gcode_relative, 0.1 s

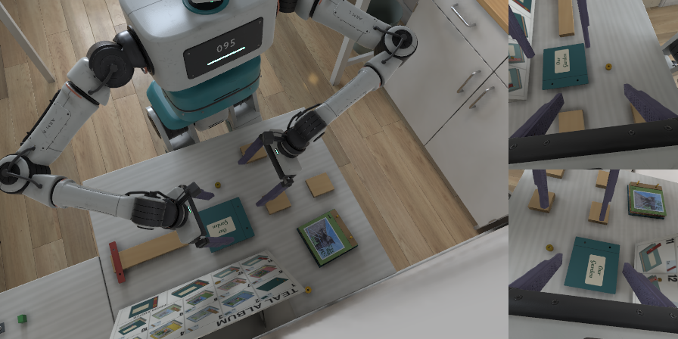R 390 -182 71, 9 54 -84, 99 -13 2, 128. L 345 -44 67, -10 -55 -83, -98 18 1, 128. Base. Camera 681 -284 1024, -34 25 -90, 54 84 3

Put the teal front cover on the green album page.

T1 G91 G1 X-6.9 Y-22.9 Z-0.3 A-0.1 B0.0 C-0.3 S128.0
T2 G91 G1 X14.3 Y-16.5 Z-1.1
